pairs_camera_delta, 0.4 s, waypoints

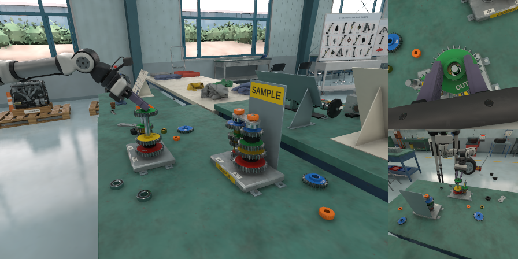R -173 -83 757, 70 57 43, 29 31 -90, 32. Base. Camera 389, -3 -94 -35

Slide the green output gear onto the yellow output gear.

position x=+0 y=+51 z=+19 rotation rx=+0.2 ry=+0.2 rz=-0.4 grip=-32 | base forward=+0 left=+0 turn_left=+0.0
